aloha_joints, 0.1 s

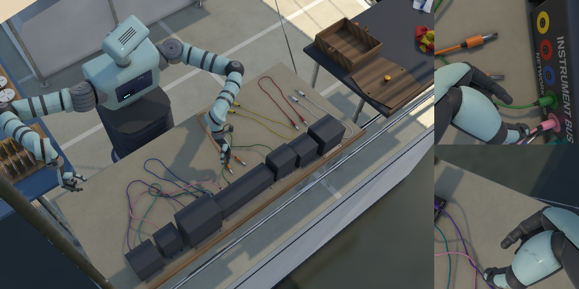R joints 119 131 -98 123 -98 72 -77, 438 -423 219, 56 66 -50, 18 -68 -71, 18, tips 13 18 105, 13 61 105, 5 37 62. L joints 80 56 -61 101 -144 77 -10, 648 118 99, 71 -62 -34, 0 -48 88, 18, tips 13 -18 105, 13 -61 106, 6 -37 62. Torso joints 171. Base. Camera 1367 -400 1628, -45 30 -84, 60 80 -3
[1.388, 0.978, -1.060, 1.759, -2.508, 1.339, -0.176, 0.23, 0.013, -0.018, 0.105, 0.013, -0.061, 0.106, 0.006, -0.037, 0.062, 2.080, 2.281, -1.712, 2.154, -1.704, 1.254, -1.349, 0.23, 0.013, 0.018, 0.105, 0.013, 0.061, 0.105, 0.005, 0.037, 0.062, 0.171, 0.000, 0.000, 0.000]

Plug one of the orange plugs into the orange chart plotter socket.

[1.426, 0.980, -1.098, 1.764, -2.519, 1.385, -0.212, 0.23, 0.013, -0.018, 0.105, 0.013, -0.061, 0.106, 0.006, -0.037, 0.062, 2.080, 2.281, -1.713, 2.153, -1.704, 1.254, -1.349, 0.23, 0.013, 0.018, 0.105, 0.013, 0.061, 0.105, 0.005, 0.037, 0.063, 0.171, 0.000, 0.000, 0.000]
